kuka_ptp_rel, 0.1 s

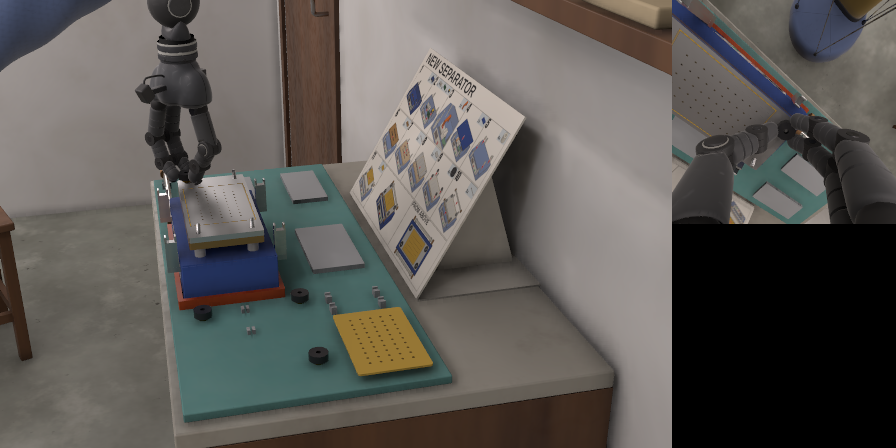R joints 120 11 -99 114 -75 27 63, 578 116 135, -1 0 -100, -65 76 0, 12, tips 0 -19 176, 15 17 177, -15 16 179. Torso joints 524. Base. Camera 577 -1286 650, 15 90 -41, 98 -18 -2

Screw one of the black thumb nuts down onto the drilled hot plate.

PTP_REL {A1 -0.74, A2 0.39, A3 0.87, A4 0.19, A5 -0.58, A6 -0.48, A7 10.27}
GRIP(0.0)
